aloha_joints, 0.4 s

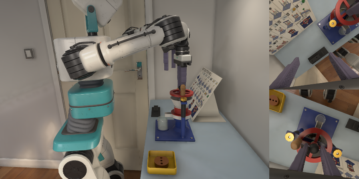R joints 106 5 -99 73 -72 88 67, 486 19 248, 0 -1 -100, 1 100 -1, 37. L joints 113 43 -97 89 107 -99 5, 488 239 318, 0 0 -100, -66 -75 0, 90. Torso joints 367. Base. Camera 186 -839 495, 6 96 -27, 99 -8 -6
[1.973, 0.756, -1.691, 1.561, 1.864, -1.733, 0.085, 0.70, 1.852, 0.083, -1.735, 1.276, -1.264, 1.528, 1.176, 0.29, 0.367, 0.000, 0.000, 0.000]

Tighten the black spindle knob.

[1.973, 0.757, -1.691, 1.561, 1.864, -1.733, 0.085, 0.70, 1.816, 0.088, -1.681, 1.275, -1.314, 1.566, 0.311, 0.29, 0.367, 0.000, 0.000, 0.000]
